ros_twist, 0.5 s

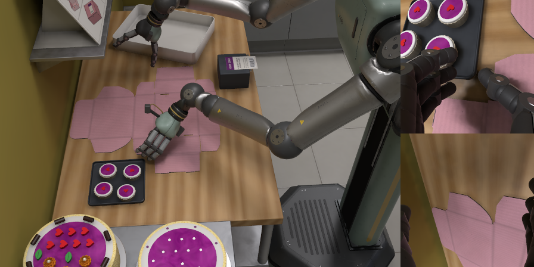R 764 -355 938, 52 1 -85, -85 1 -52, 126, tips 0 -76 145, 23 74 147, 0 74 146, -23 74 147. L 722 68 868, 67 34 -65, 9 -92 -39, 24, tips 0 22 145, 23 -20 146, 0 -20 146, -23 -20 146. Base. Camera 578 1071 1992, -2 -69 -73, -100 5 -2

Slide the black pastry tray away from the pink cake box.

right_twist: {linear: {x: 0.000, y: 0.000, z: 0.000}, angular: {x: 0.00, y: 0.00, z: 0.00}}
right_gripper: {position: 0.126}
right_thumb: {thumb_x: 0.000, thumb_y: 0.000, thumb_z: 0.000}
right_index: {index_x: 0.000, index_y: 0.000, index_z: 0.000}
right_middle: {middle_x: 0.000, middle_y: 0.000, middle_z: 0.000}
right_ring: {ring_x: 0.000, ring_y: 0.000, ring_z: 0.000}
left_twist: {linear: {x: 0.016, y: 0.015, z: -0.040}, angular: {x: 0.00, y: 0.00, z: 0.01}}
left_gripper: {position: 0.024}
left_thumb: {thumb_x: 0.000, thumb_y: 0.000, thumb_z: 0.000}
left_index: {index_x: 0.000, index_y: 0.000, index_z: 0.000}
left_middle: {middle_x: 0.000, middle_y: 0.000, middle_z: 0.000}
left_ring: {ring_x: 0.000, ring_y: 0.000, ring_z: 0.000}
cmd_vel: {linear: {x: 0.000, y: 0.000}, angular: {z: 0.000}}
